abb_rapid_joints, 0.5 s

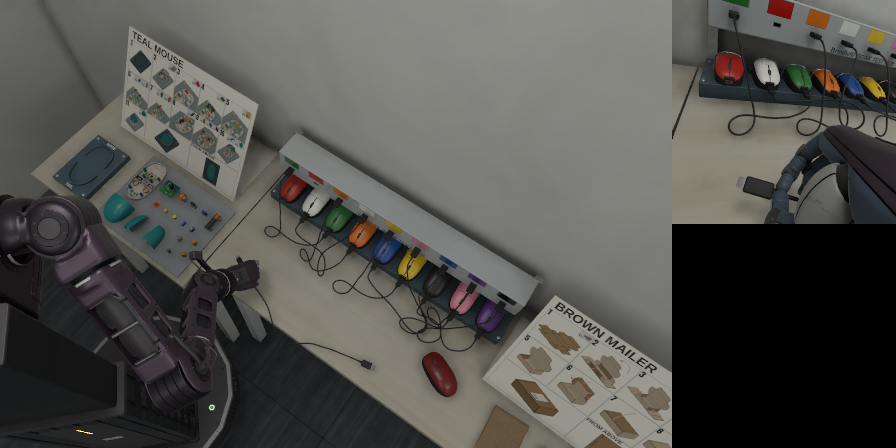R joints -60 24 13 115 154 41 -57, 146 -390 47, 40 8 -91, 18 -98 -1, 0, tips 15 32 91, 16 43 92, 6 37 57, -8 35 51, -18 34 46. Torso joints 797. Base. Camera -358 -508 1293, 43 -9 -90, -17 -99 2
MoveAbsJ [-60.3,24.0,13.0,115.4,154.2,40.9,-56.7], vmax, fine, tool0;
g_MoveTo 0.0;
Set_thumb [15.3,32.0,90.7];
Set_index [16.5,43.5,91.9];
Set_middle [5.8,36.6,56.6];
Set_ring [-8.0,34.5,51.1];
Set_little [-18.0,34.2,45.5];
Set_torso [797.2];
Set_base [0.0,0.0,0.0];

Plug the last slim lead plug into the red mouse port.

Set_thumb [15.2,35.0,89.6];
Set_index [16.9,39.7,89.9];
Set_middle [5.8,37.1,56.2];
Set_ring [-8.0,34.5,51.2];
Set_little [-18.2,34.0,44.9];
Set_base [14.5,15.8,0.1];
